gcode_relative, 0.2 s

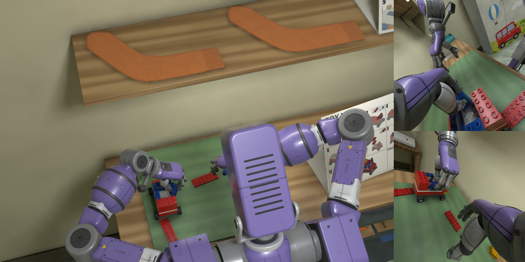R 449 -28 893, 0 0 -100, 81 58 0, 75, tips 15 2 124, 24 91 125, 6 92 125, -10 40 66. L 465 150 883, 0 -4 -100, 1 100 -4, 3, tips 16 -38 123, 23 -56 124, 7 -57 124, -10 -43 55. Base. Camera -371 313 2361, 57 -16 -81, -28 -96 0

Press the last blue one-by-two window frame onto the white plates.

T1 G91 G1 X0.0 Y0.0 Z0.0 A0.0 B0.0 C0.0 S74.9
T2 G91 G1 X0.2 Y-0.1 Z-0.7 A0.0 B0.0 C0.0 S0.0
T2 M100 (thumb) -1.9 17.9 7.9
T2 M100 (index) 1.3 -9.3 3.9
T2 M100 (middle) 1.6 -10.2 4.6
